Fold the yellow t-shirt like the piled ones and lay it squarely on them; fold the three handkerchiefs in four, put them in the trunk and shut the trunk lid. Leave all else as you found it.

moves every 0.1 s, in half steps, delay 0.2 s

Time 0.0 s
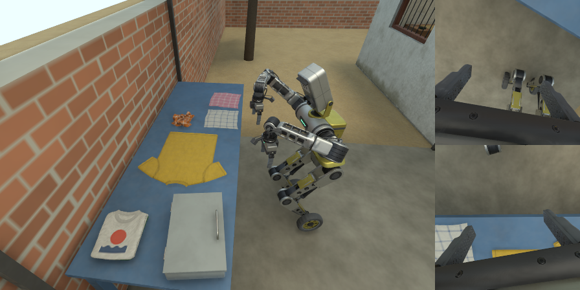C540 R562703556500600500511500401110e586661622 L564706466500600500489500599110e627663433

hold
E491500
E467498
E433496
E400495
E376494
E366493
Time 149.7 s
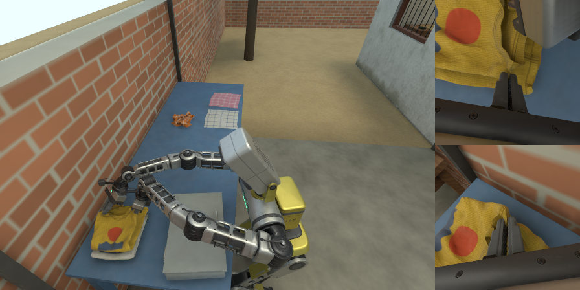C540 R367730402445566448435505576005e464697458 L404733406457590497506507600003e482686361

R501476480486508496500 L501464476494500503500e504472488
R501476478484508496500 L501464476493498503500e504476486
R501474478484508496500 L501466476494498503500e504478486
R501476478484508496500 L501466476494500503500
R499476476484508496500 L500466472493500503500
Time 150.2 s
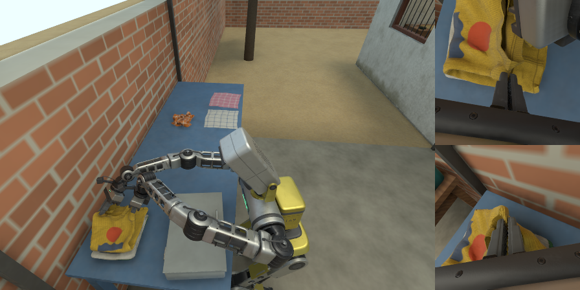C540 R367724397444561444441518579005e464696457 L404723400454588491505513599003e483680358

R500476474482508496500 L500468472494500503500
R502474474482510496500 L500470472494500503500
R502474474482510496500 L500472470492498503500
R500474472480510495500 L499470467492498503500
R498476469480510495500 L499472465494500503500
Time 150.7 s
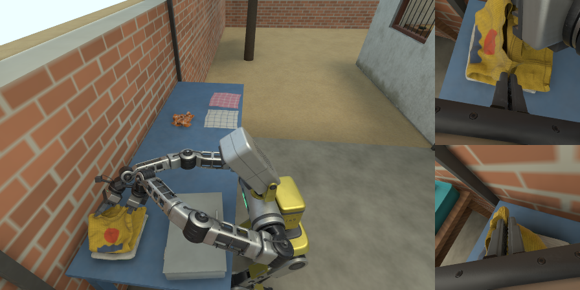C540 R367717391442555440449532580005e464694456 L404714393452586486504519598003e485675354

R498476469480510495500 L501474466494500503500
R500476470480510495500 L499474464493500505500
R500478470480510495500 L499474465494500503500
R501480468482508496500 L499476464493500503500
R501482468482508496500 L499476465494500503500e510482483
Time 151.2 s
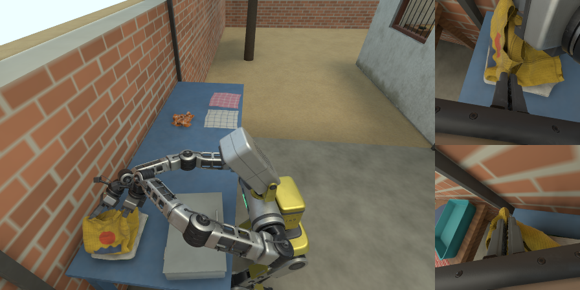C540 R367710383438547437458548577005e464693452 L404706384449583480503526597003e486670348

R498482469480508495500 L499478464492500503500
R500486470482508496500 L499480467492500501500
R500490472484506496500 L498482469494500501500
R499492480488506496500 L499486476496500501500
R500494486492504497500 L501490482
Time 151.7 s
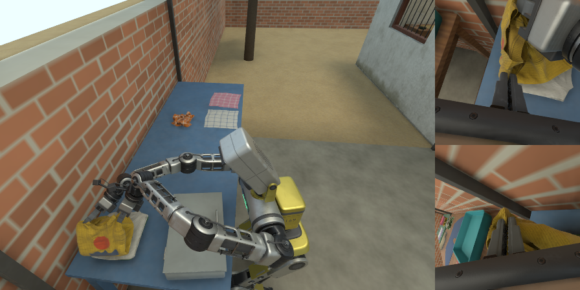C540 R367706374435539434466562570005e464693447 L404700374447581474503532595003e488667343

R501496492496502499500 L499496490498500500500
hold
hold
hold
R500500500
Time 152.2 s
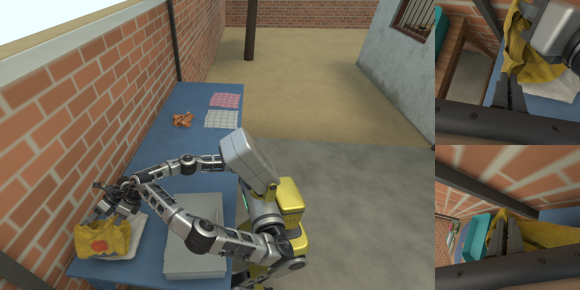C540 R367704371434536434469567567005e465693445 L404698370446580472502534594003e489666341

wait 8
R502490500 L502490502
R504480503498502500500 L504480503500500502500
R505466505496504497500 L506466503
R507460505496504497500 L508460503
R511452506496504497500 L512454504500502502500
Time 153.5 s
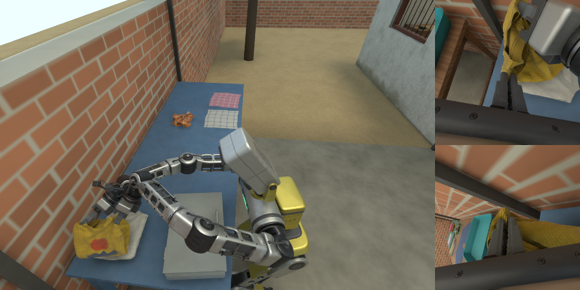C540 R368702371433535434470568567005e465692445 L404695371446579472502534594003e489665341

R515448506496504497500 L514448504
R518446504496504497500 L516446504
R517448506496504497500 L518450504e516476516
R519450507495504495500 L518452504e516476514
R522450505495504495500 L520450505
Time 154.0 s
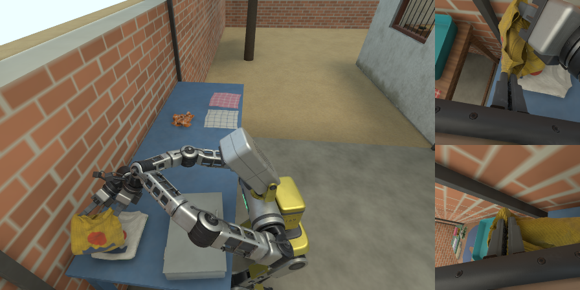C540 R371688373432535436474571566005e466684449 L408682372445579473503534594003e492661344

R521452507495502495500 L522452505
R521454507495502495500 L521454507
R523452505495502495500 L523454507
R527452506497502495500 L525452506
R529452506499500494500 L527452506502498498500
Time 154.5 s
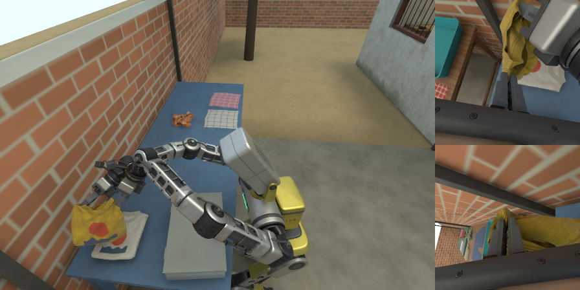C540 R377675374431535436479575563005e468675453 L413669373445579473503534594003e495655348

R531454506501500492500 L529454508
R531454506501500492500 L533456507503498496500
R535456507501498492500 L536458505
R537460507501498492500 L538460505503498496500
R538462505501498492500 L538462505
